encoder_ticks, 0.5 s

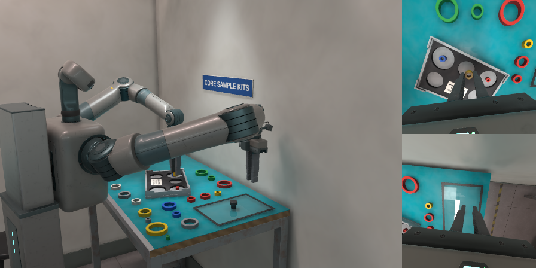R joints 123 54 -121 98 -72 83 -127, 600 -388 129, 0 0 -100, -26 -96 0, 22. L joints 114 16 -113 107 109 -69 84, 532 16 71, 0 0 -100, 2 -100 0, 25. Torso joints 568. Camera -435 -1243 612, 65 73 -22, 74 -67 -1
3443,2661,668,3164,1224,2997,607,22,3349,2230,759,3270,3286,1268,3002,25,568

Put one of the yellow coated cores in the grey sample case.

3444,2661,668,3163,1224,2998,606,22,3347,2238,741,3270,3278,1279,2992,13,567
